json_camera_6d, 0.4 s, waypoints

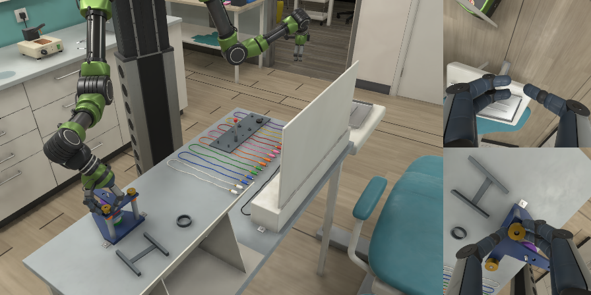R -343 179 1149, 3 83 55, -100 4 -1, 22, tips 0 -22 144, 12 17 146, -12 17 146. L 394 -445 1963, 3 84 55, 34 -52 78, 17, tips 0 18 130, 12 -17 131, -12 -16 130. Base. Camera 909, -3 -83 -55
{"right": {"position": [-0.343, 0.179, 1.149], "rotation": [0.031, 0.551, -0.834, -0.999, 0.040, -0.011], "gripper": 0.022, "thumb": [0.000, -0.022, 0.144], "index": [0.012, 0.017, 0.146], "middle": [-0.012, 0.017, 0.146]}, "left": {"position": [0.394, -0.445, 1.963], "rotation": [-0.939, -0.164, 0.301, 0.342, -0.525, 0.780], "gripper": 0.017, "thumb": [0.000, 0.018, 0.130], "index": [0.012, -0.017, 0.131], "middle": [-0.012, -0.016, 0.130]}, "base": [0.000, 0.000, 0.000]}

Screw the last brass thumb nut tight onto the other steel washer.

{"right": {"position": [-0.342, 0.179, 1.149], "rotation": [-0.192, 0.549, -0.813, -0.981, -0.080, 0.178], "gripper": 0.001, "thumb": [0.000, 0.009, 0.128], "index": [0.012, -0.009, 0.133], "middle": [-0.012, -0.007, 0.135]}, "left": {"position": [0.394, -0.445, 1.963], "rotation": [-0.939, -0.164, 0.301, 0.342, -0.524, 0.780], "gripper": 0.017, "thumb": [0.000, 0.017, 0.130], "index": [0.012, -0.018, 0.131], "middle": [-0.012, -0.016, 0.130]}, "base": [0.000, 0.000, 0.000]}
